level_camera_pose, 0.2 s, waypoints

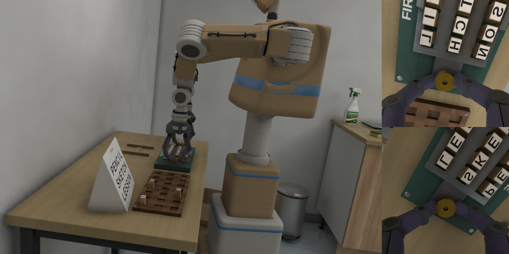R 3 400 1369, 1 100 -3, -90 0 -44, 19, tips 0 -18 145, 0 18 146. L -15 400 1159, 0 100 0, 98 0 19, 19, tips 0 18 145, 0 -18 145. Base. Camera 443, 2 23 97, 99 -11 0
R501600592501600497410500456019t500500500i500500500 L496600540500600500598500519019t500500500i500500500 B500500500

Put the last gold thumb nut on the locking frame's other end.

R501600592501600497414500448008t500499500i500501500 L496600540500600500596500527009t500501500i500499500
